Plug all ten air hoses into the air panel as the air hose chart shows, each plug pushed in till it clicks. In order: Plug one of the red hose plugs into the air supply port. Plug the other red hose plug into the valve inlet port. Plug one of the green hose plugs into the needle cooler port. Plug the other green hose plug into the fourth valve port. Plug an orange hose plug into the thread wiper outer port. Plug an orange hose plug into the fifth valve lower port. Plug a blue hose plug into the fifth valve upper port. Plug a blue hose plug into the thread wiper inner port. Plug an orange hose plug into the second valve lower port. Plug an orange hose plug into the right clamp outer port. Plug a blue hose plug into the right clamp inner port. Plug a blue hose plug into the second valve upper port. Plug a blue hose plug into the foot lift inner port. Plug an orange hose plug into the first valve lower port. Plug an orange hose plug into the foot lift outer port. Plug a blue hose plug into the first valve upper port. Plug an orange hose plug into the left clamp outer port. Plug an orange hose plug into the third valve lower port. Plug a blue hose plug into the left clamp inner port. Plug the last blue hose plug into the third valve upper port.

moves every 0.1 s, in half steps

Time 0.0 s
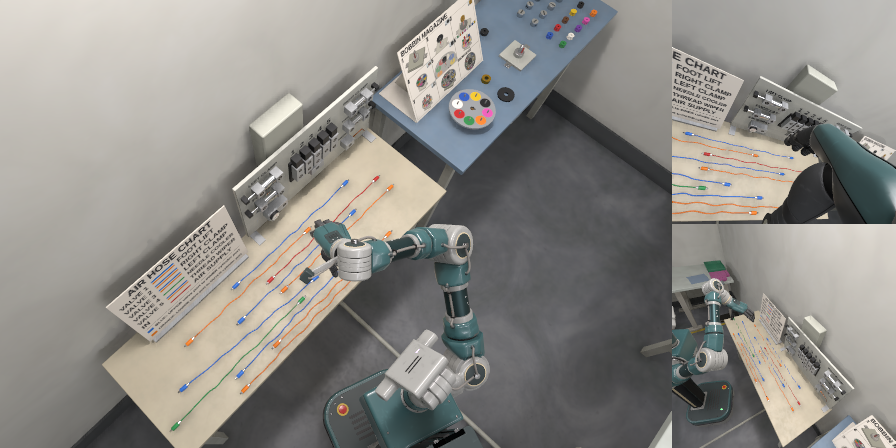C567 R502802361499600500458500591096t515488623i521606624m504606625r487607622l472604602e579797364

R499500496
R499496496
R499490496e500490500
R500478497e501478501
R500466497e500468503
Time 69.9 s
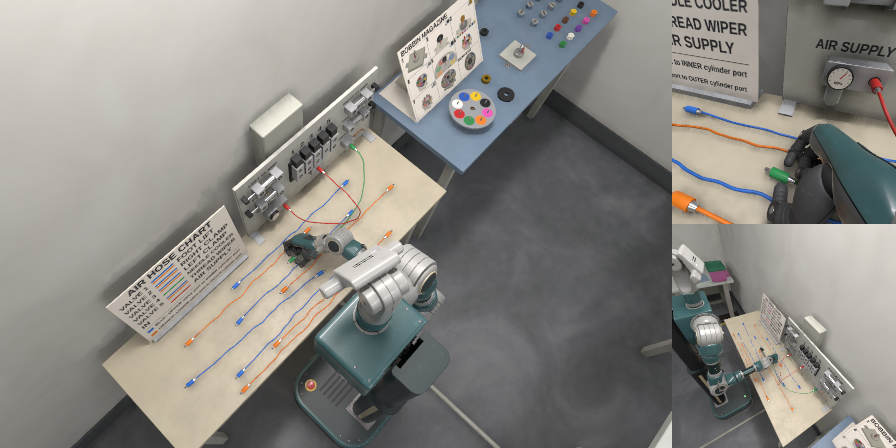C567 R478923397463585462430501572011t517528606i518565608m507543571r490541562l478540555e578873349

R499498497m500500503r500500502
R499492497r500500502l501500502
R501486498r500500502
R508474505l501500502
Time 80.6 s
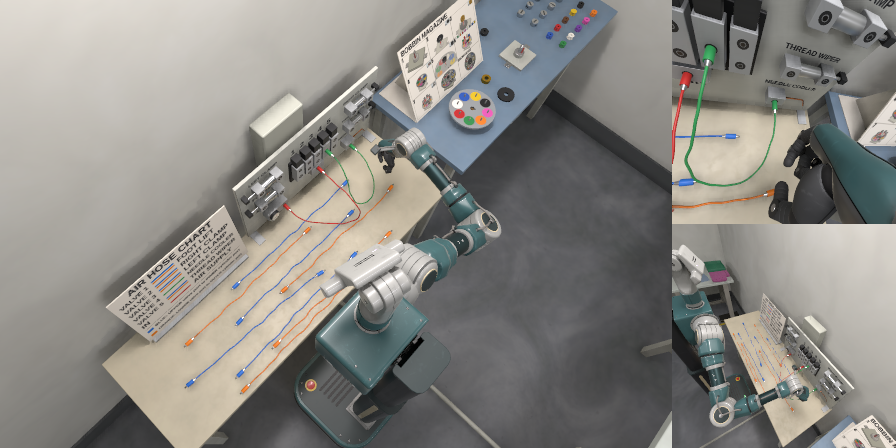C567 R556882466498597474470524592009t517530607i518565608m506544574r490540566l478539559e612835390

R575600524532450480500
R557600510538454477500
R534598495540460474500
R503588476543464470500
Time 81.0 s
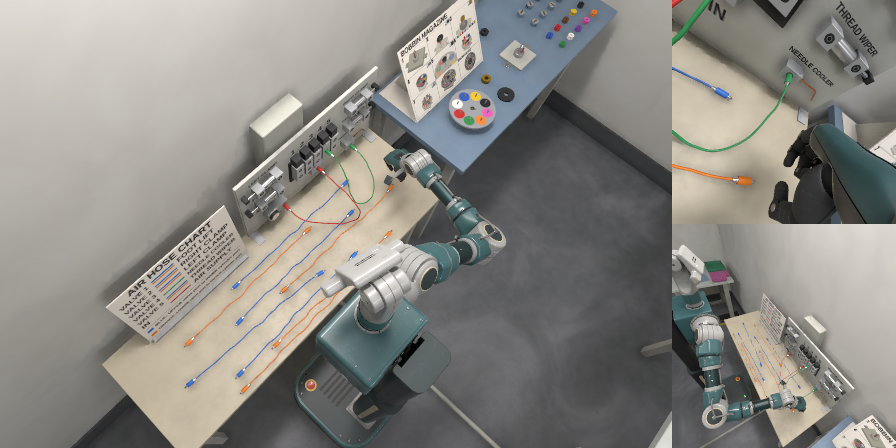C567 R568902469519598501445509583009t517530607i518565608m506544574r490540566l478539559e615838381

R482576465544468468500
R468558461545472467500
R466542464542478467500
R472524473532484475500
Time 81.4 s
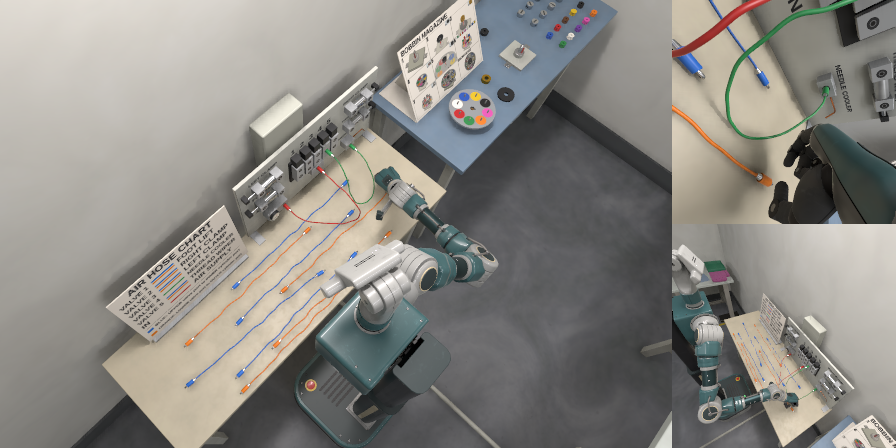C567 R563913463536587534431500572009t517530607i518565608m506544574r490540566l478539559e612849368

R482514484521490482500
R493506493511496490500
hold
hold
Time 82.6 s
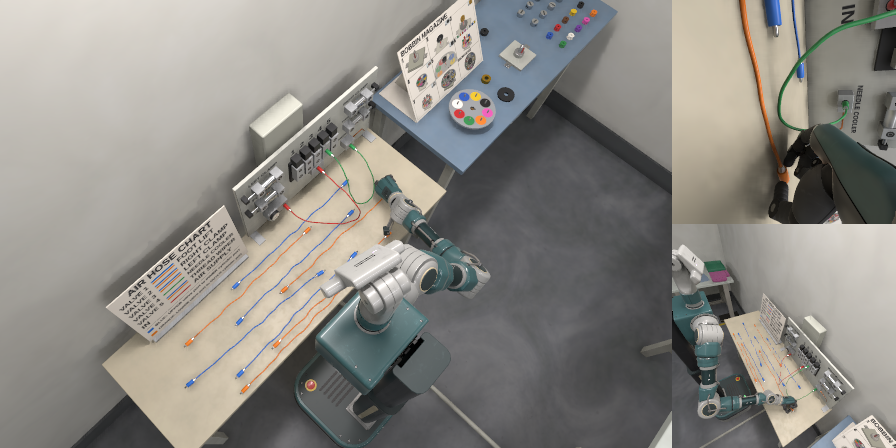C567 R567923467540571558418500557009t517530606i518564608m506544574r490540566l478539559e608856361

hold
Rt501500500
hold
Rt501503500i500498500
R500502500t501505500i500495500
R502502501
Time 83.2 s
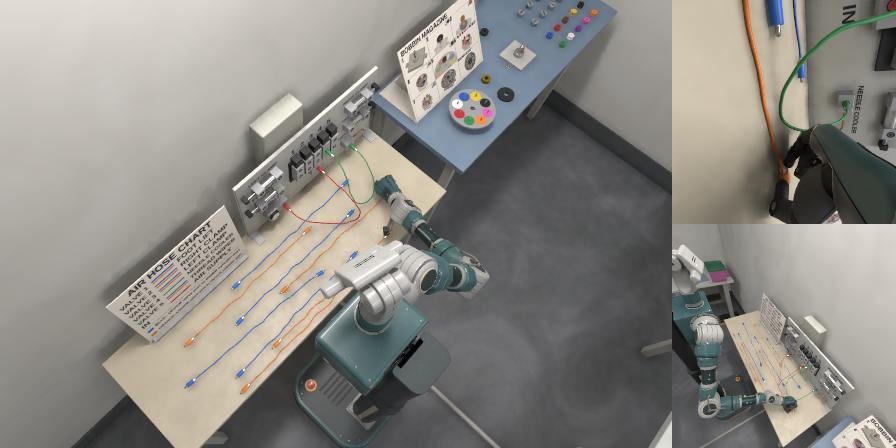C567 R566923467540571558418499557005t517532606i518562608m506544574r490540566l478539559e607856361

Ri501495500
Ri500495500
Rt500499500
R501502498t501502498i501496498m500500499r500500499
Rt501508496i502492495m500500497r500500497l501501498
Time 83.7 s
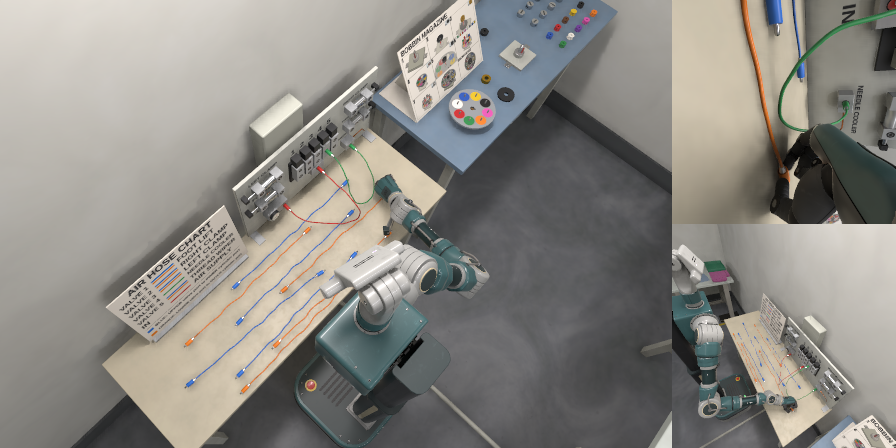C567 R566923467540571558418499557003t517533606i518558608m506544574r490540566l478539559e607856362

R501500498t502513493i503488492
R500496496m500500497r500500497l501501497
R499492494t502514493i501487493m500500497r500500497
R498484489m500500497l500500498
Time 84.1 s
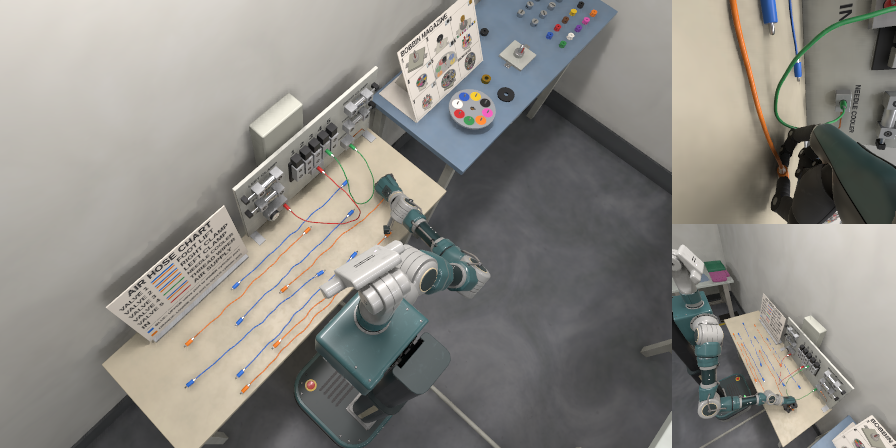C567 R567922467540571558418499557000t517535605i524558607m506544570r491540562l479540556e608856362

R493466493498500496500m500500497r500500497l500500498
R484446499494498491500t502509495i501489494m500500497l500500498
R476438508487494483500t501505497i501493497m500500497r499500497l500501498
R468438520477490469500t500506496i501493496m500500497l500501498
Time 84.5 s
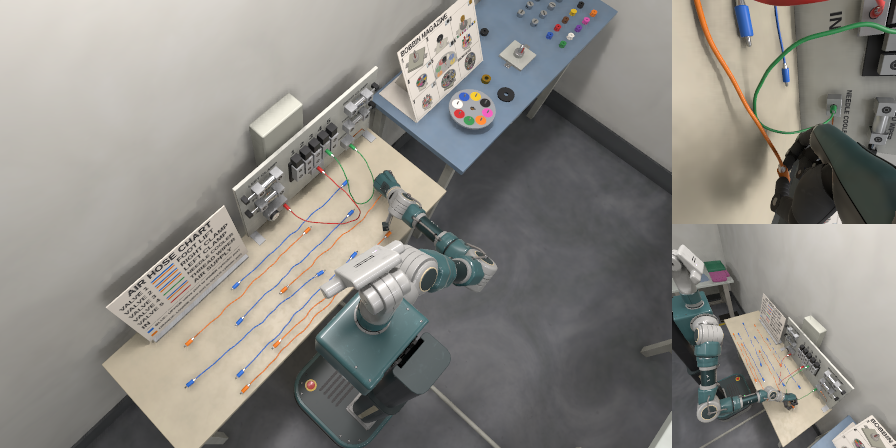C567 R564913467543571556417507556001t518534606i519558608m506544566r490540559l479540554e612849367

R466440531469488459500m500500497r500501498l500501498
R473440539464482456500t501508496i502492496m500501498l500501498
R484440540460478458500t501510495i502490495r500501499e476408627
R499436539458472462500t501511494i502489494m500501499r499501499e472414603
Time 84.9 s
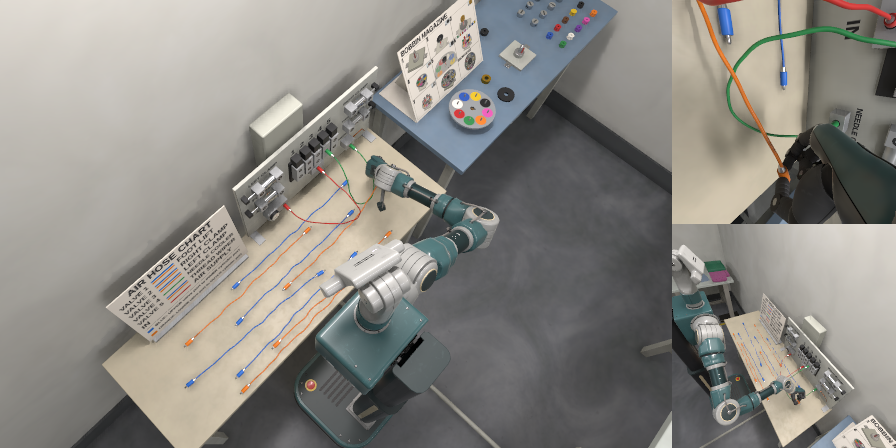C567 R559901474558567546419542540002t518534606i519558608m506544563r490541557l478542551e611832394

R508434540459466467500t501513493i502488493
R514432542463458476500t502514492i503487492r500501499
R516434541466452486500r500501499
R514436542474446496500t502515492i501485491
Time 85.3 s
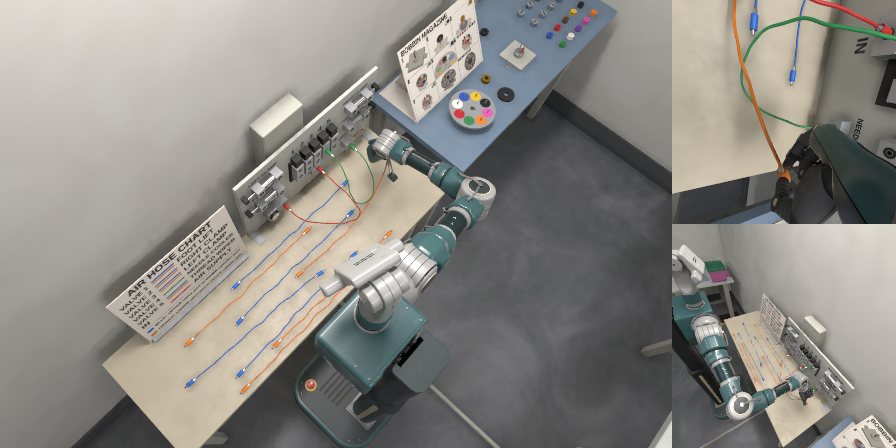C567 R562888484558567545423564504002t518534606i518558608m506545563r490542556l478542551e606818407

R508442540480442502500
R498454541489440510500
R487464544495440516500
R476478542502442520500t502513493i501487492r500501500
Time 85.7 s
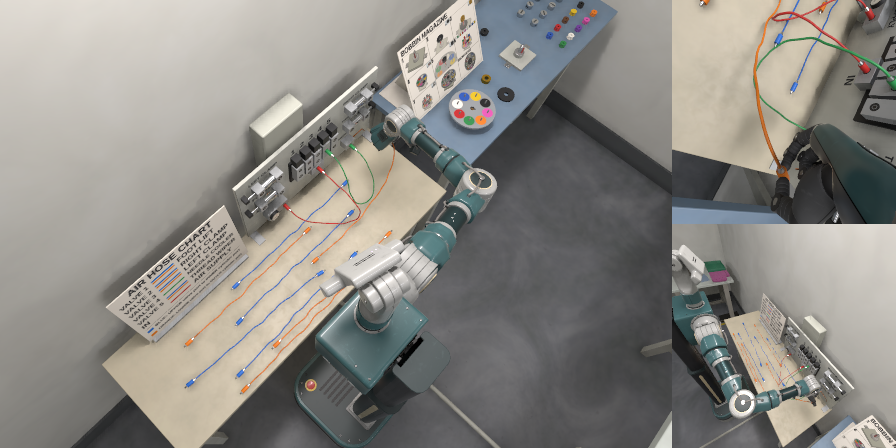C567 R561879493534574558427559467001t517535606i520557608m506545563r490543556l478542551e605814410

R468488539508442521500t501509496i500491495
R466496535514446523500t501507497i500493496
R465496532516450524500
R466498531513462517500
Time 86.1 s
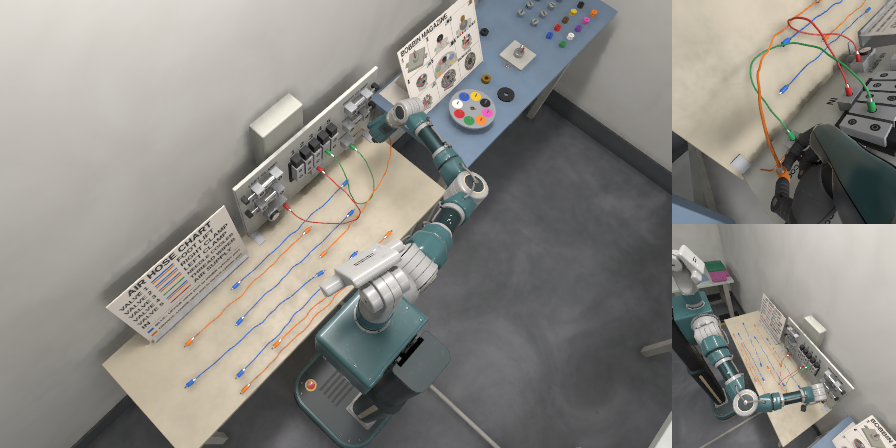C567 R553877502498573569435551444002t517534607i519557609m506545563r490543556l478542551e600821411

R467498529510474511500
R474498522506486506500
R483498513
hold
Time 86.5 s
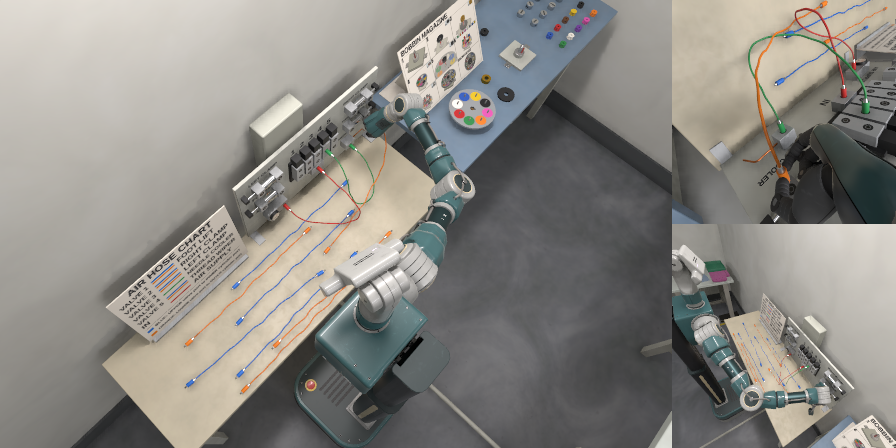C567 R547878507485570570440550438002t517534607i519557608m506545563r490543556l478542551e593824414

R497498498
hold
hold
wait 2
R502496494
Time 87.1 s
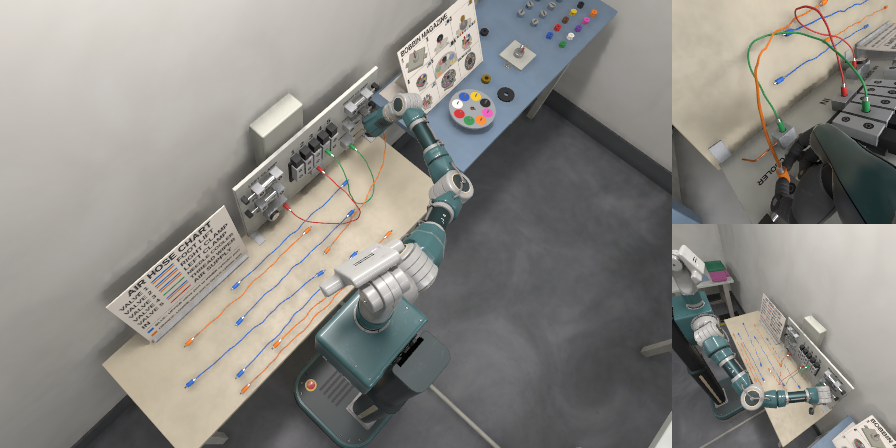C567 R546878508485569570439550438002t517534607i519557608m506545563r490543556l478542551e592825414

hold
R502496494
hold
hold
R494498501503496502500
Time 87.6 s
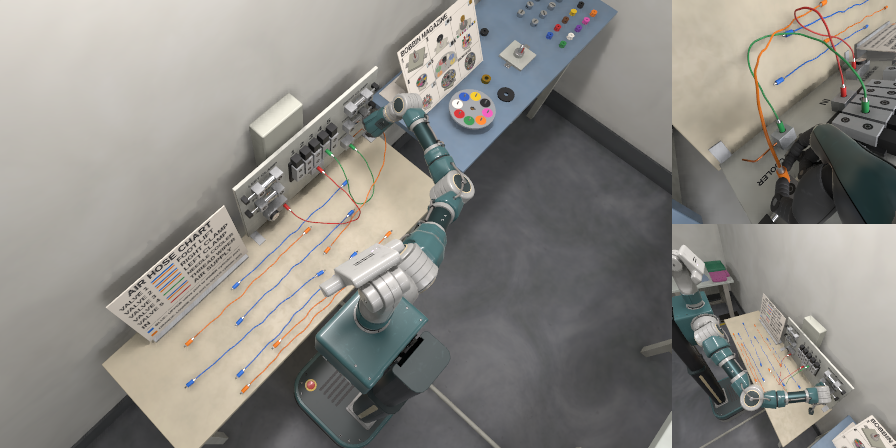C567 R546877507485569570439550438002t517534607i519557608m506545563r490543556l478542551e593824414

R491498506506492506500
R489498507506492506500
R491498506
R490496505
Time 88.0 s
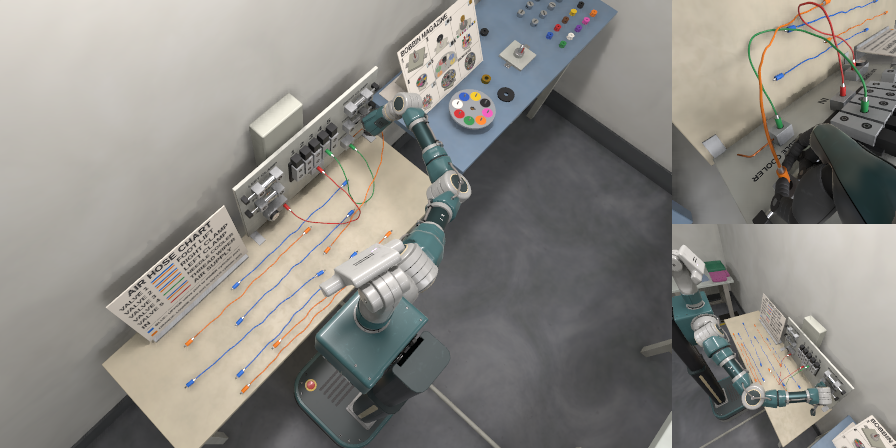C567 R544877509480567572441550437002t517534607i519557608m506545563r490543556l478542551e590826415

R490496505
R492496502t501508496i501492496
Rt501510495i501491495
Rt501511494i502489494
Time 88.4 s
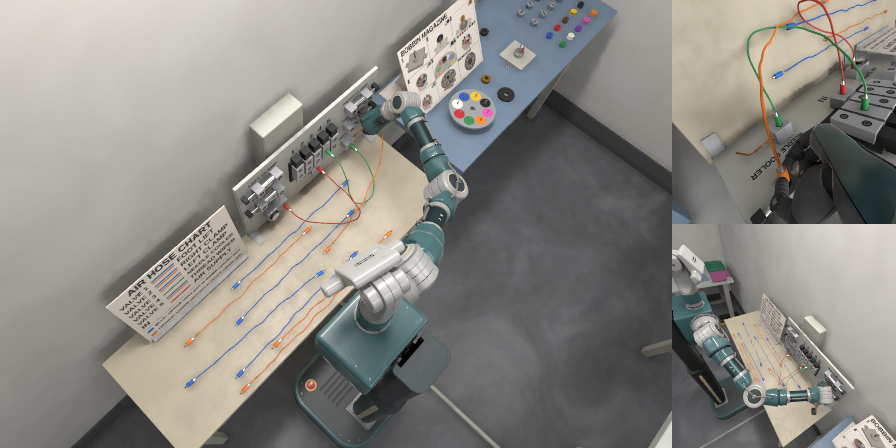C567 R543877510480567572441550437002t518534606i518558608m506545563r490543556l478542551e589826415

Rt501513493i503488493
Rt501514492i503487492
Rt500516492i500486491
Rt501516492
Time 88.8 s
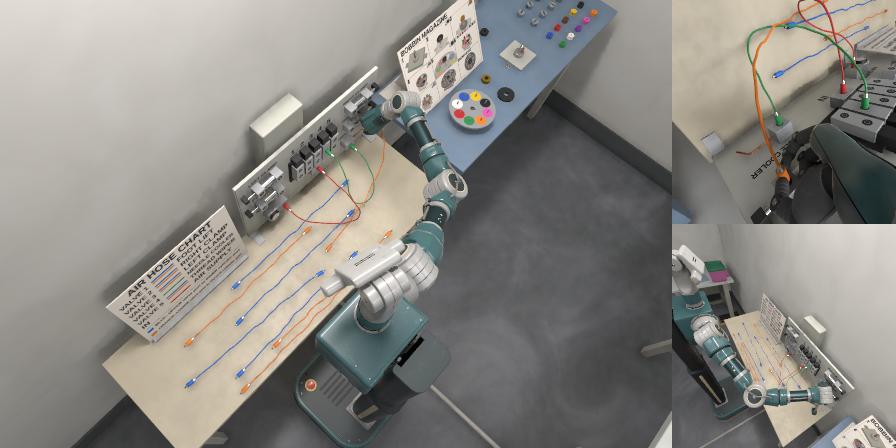C567 R543877510480567572441550437002t518534606i519557608m506545563r490543556l478542551e588826416

R497496498
hold
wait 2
R496496500
R493496500t502519489i503483488
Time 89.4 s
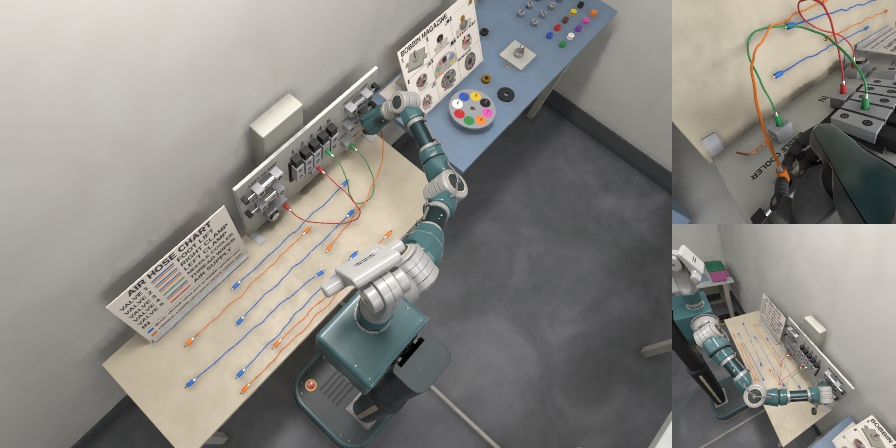C567 R543877510480567572441550437002t518534607i519557608m506545563r490543556l478542551e588826416

R490496505500498500500t502519488i503482487
R486496508
R485494509500498500500t501520488
R485496509i504482488
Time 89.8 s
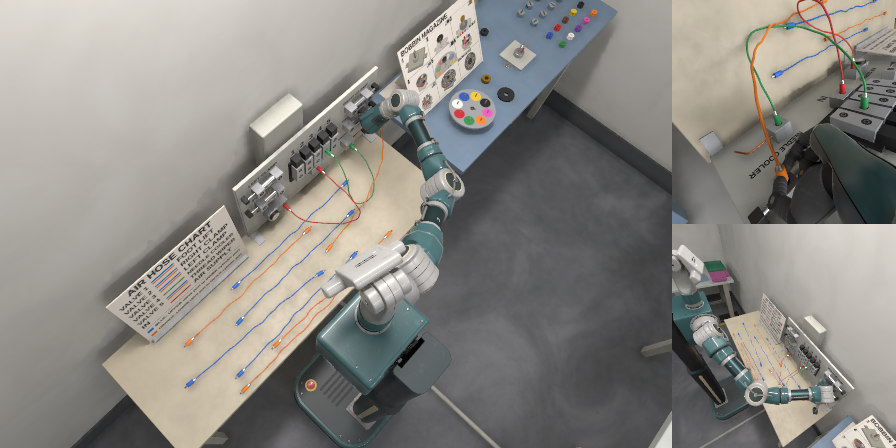C567 R542877511479568571442550436002t521534606i519557608m506545563r490543556l478542551e586826417

R487496509
hold
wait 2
R493496503t499515492i503486492
R494498501t499505498i501495498
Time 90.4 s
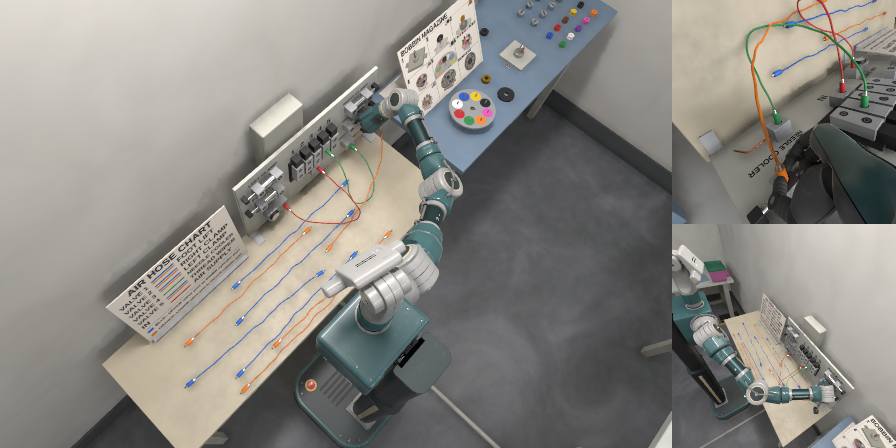C567 R542877511479568571442550435002t521534606i518557608m506545563r490543556l478542551e585826417

R497498501502502501500t500499500i500501500
R499498497
R502500497t500497500i500502500
R504498493500502500500t500497500i500503500
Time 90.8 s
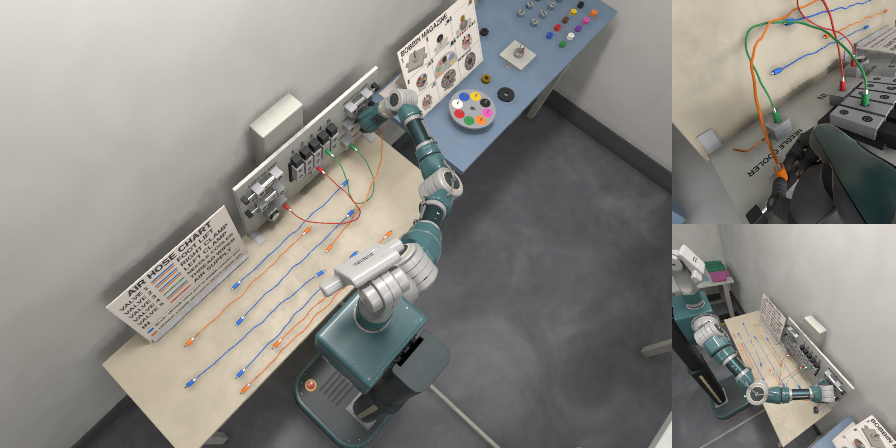C567 R541877512479567571441550436005t521532606i518559608m506545563r490543556l478542551e585826417

R505494489t499495500i499506500m500499502r500499501l500499501
R506488483t498495500m500499506r500500503l500500503
R513482473t497499500m500498507r500499505l501498505
R517476461m500499507r500497505l500499503
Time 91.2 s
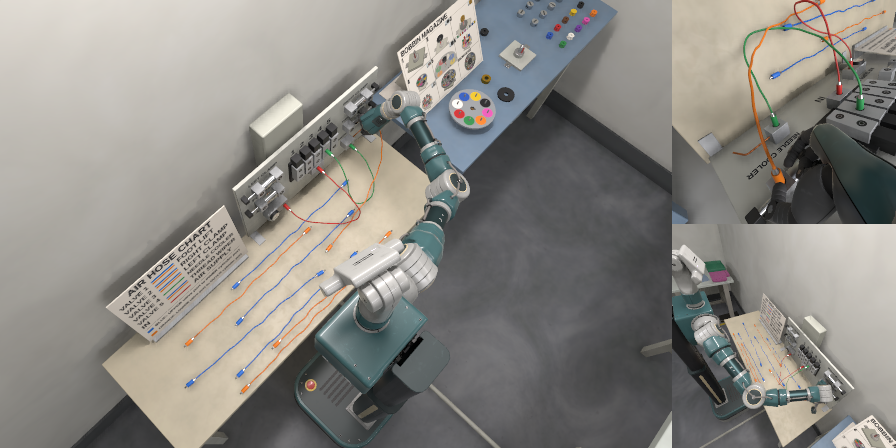C567 R543875508480567571441550437011t518528606i518564608m506543569r490542560l478541555e590825415

R533472445493506500500m500500506r500498505l501498505
R542472430482514498500r500499504
R548480412472524496500l501499503e568460467
R545492398463532495500m500500501r500500502l500500502e558478461
